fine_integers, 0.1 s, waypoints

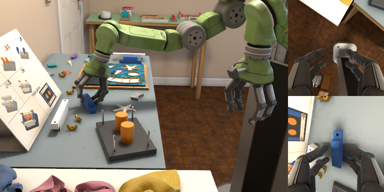R 581 -347 38, 34 -3 -94, -94 8 -34, 39, tips 18 -28 147, 18 27 147, -18 27 147, -18 -27 147. L 348 173 156, 0 0 -100, 0 -100 0, 51, tips 18 34 147, 18 -34 147, -18 -34 147, -18 34 147. Base. Camera 951 615 500, -49 -77 -40, -85 53 3
58075,-34707,3824,-19512,21222,-3811,3924,1819,-2788,14679,1842,2736,14679,-1842,2716,14705,-1842,-2737,14679,34768,17285,15625,-31413,1,27,5147,1842,3381,14683,1842,-3366,14673,-1842,-3366,14673,-1842,3366,14673,0,0,0

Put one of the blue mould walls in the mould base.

58143,-34767,3850,-19550,21324,-3793,2030,1819,-1701,14678,1842,1656,14679,-1842,1577,14705,-1842,-1657,14679,34775,17370,15608,-31418,1,12,5171,1842,3406,14686,1842,-3384,14712,-1842,-3384,14712,-1842,3385,14711,12,18,1
